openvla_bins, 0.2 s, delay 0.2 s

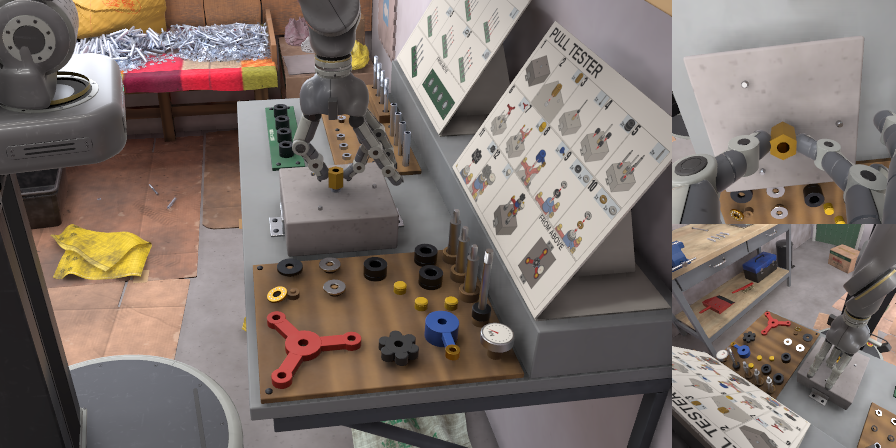R 0 -96 1265, 3 85 53, 100 0 -4, 21, tips 0 -24 175, 30 96 175, 0 20 178, -30 103 173. Camera 716, 0 -84 -55

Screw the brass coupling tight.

128 129 128 129 200 175 10 128 128 128 128 128 128 128 128 128 128 128 128
